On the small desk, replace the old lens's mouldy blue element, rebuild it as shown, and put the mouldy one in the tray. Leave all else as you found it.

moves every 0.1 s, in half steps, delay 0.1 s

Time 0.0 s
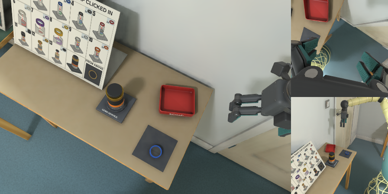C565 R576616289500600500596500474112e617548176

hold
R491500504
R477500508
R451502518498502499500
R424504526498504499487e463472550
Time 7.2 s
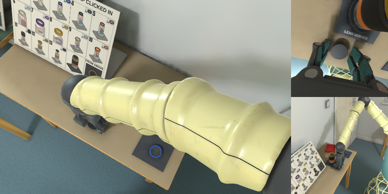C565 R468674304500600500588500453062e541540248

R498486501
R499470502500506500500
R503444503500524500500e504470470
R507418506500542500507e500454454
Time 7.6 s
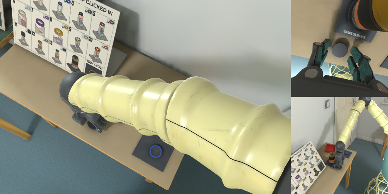C565 R468668305500600500584500446062e541536244

R513398514500564500500e491442442
R523392523501582498507e482438437
R535402537501588498500e478446444
R543420545500584500500e476460458
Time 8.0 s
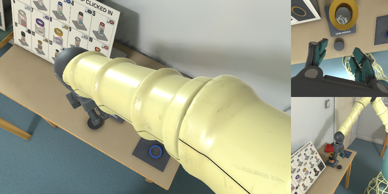C565 R472648308500600500550500413072e539526234

R548450551500572500500e481480478
R548478551500560500500
R543506545500546500500
R534526534501536498500
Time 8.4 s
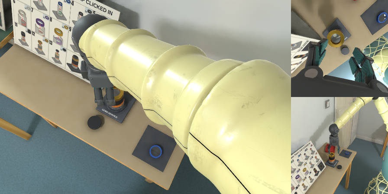C565 R482639319499600500500500400072e535521229

R521542520501524498500
R510548509501516498500e490514522
R503540503e495514517
R500526500
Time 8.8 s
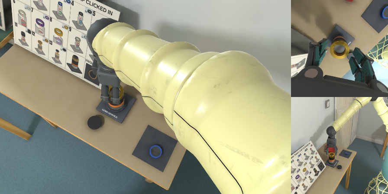C565 R486648323500600499483500401072e532524233

R498514499502500501500
R498510499502500501473
R500506500500500500500
hold
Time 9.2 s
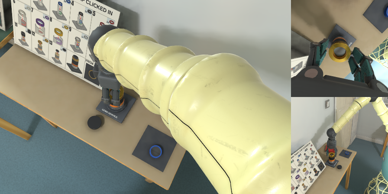C565 R486651323500600500483500401060e531525235

hold
hold
hold
R499500502500474500500
R499500502500444500500
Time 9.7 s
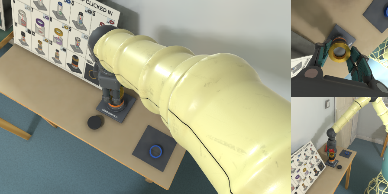C565 R486651323500600500490500400055e533526235

R500500500500416500500e566528516
R500500500499396502500
R500500500499388502500e583546521
R498500499498386501500
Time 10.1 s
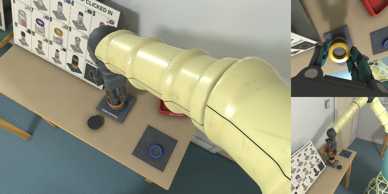C565 R486651323501600500549500413055e543530238

R498500499498386501500e573554522
R498500499498386501500
R498500499498386501500e561556521
R498500499498388501500e557558520
